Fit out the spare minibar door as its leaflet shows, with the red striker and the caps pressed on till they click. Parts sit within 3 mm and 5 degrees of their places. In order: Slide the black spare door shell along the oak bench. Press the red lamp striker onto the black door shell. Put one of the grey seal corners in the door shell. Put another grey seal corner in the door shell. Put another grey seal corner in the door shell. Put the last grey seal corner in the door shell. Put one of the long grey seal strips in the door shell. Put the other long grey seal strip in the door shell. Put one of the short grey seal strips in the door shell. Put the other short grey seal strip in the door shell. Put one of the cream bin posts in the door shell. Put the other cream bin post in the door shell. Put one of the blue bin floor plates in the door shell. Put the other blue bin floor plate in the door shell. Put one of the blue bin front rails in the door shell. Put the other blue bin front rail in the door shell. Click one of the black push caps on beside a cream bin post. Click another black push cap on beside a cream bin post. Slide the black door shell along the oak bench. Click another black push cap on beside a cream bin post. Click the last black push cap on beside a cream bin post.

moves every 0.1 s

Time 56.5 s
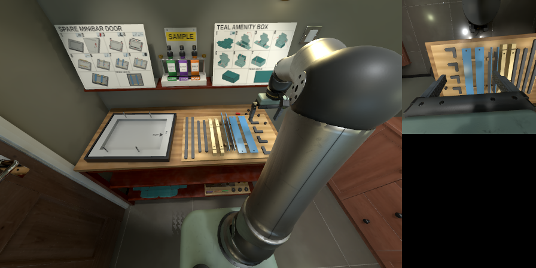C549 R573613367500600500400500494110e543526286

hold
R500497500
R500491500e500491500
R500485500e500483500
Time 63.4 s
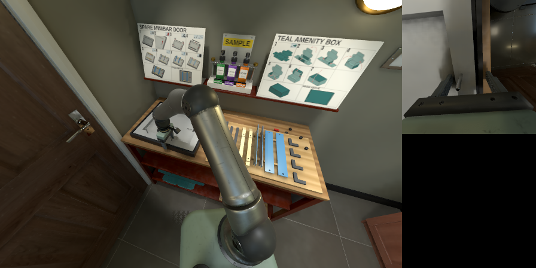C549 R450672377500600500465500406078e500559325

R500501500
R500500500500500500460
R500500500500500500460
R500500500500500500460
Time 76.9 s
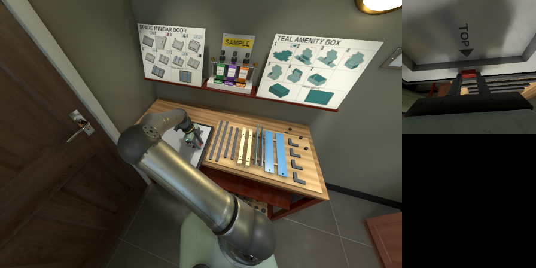C549 R501666368546587485531500595032e464570299

R500503500
R500500500
R500499500
hold
hold
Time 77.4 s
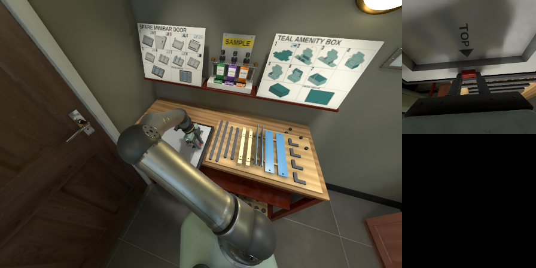C549 R501666368546588485531500595032e464569299

R500499500500500501510
R500499500500500501508
hold
hold
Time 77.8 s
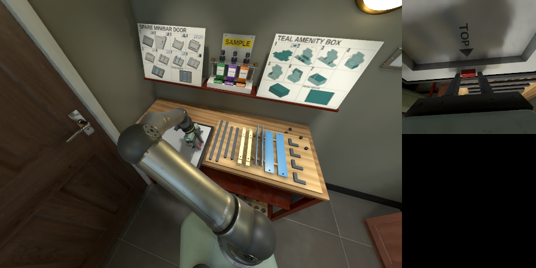C549 R501666368545588485531500595040e464569299

R501495500
R504485499501499500500
R515481496501496503500
R532485491502491507500e520468490
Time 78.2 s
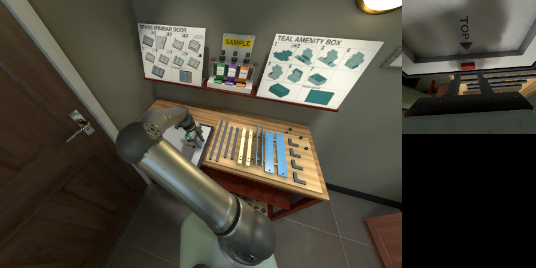C549 R502662367545588486530500595040e467564297

R546490487502487511500
R552494484502484513500
R555497485502481515500
R553498484501480517500
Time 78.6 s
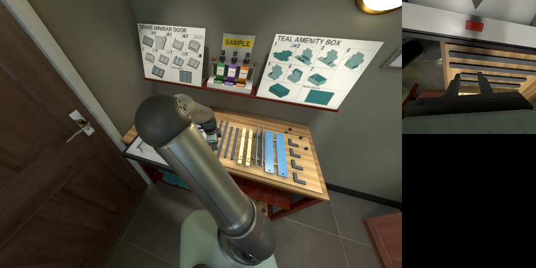C549 R526658361527596499504500600040e488544295

R551498483499480517490
R548499484498480516500e563479507
R545499485497480515500
R544499484495480515500
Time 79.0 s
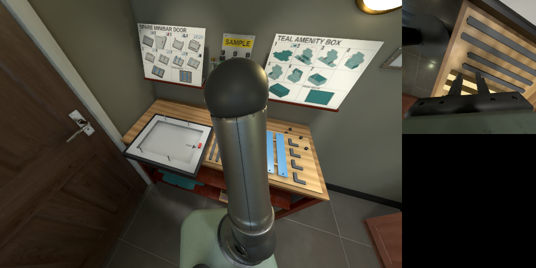C549 R548657353502600501474500597030e517533298

R546499483494480515500
R547500482492479516500
R549499481491478516500
R552499480490478515500
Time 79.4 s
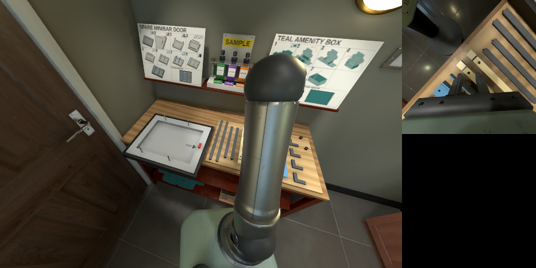C549 R569657345479597486444500583030e535536308

R553499478488478514500
R555500478487478512500
R557500478487478511500e534532532
R557501477486480510500e533535530
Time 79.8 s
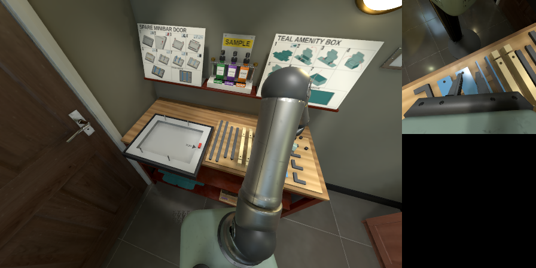C549 R593656335470587460420500560030e551548323

R557503478486481508500
R552504481488483506500
R545506484490487504500
R536509487492490502500
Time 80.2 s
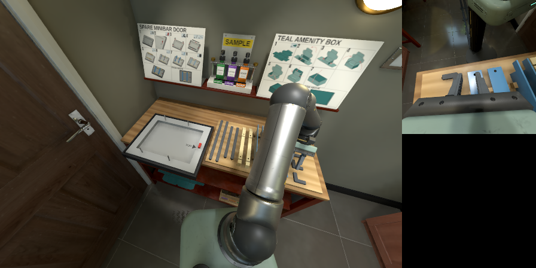C549 R614657327473575440408499540030e565562331

R527511490495493501500
R516511494497495500500
R508510497
R503506500500499500500
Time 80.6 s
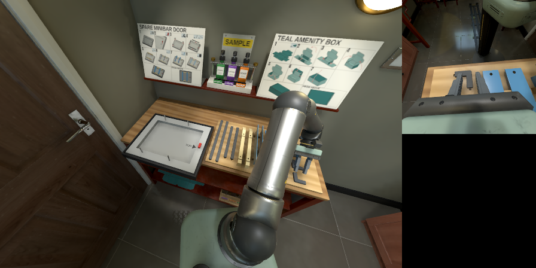C549 R625663323478570432405500531030e570569334

hold
hold
hold
hold
R499509500
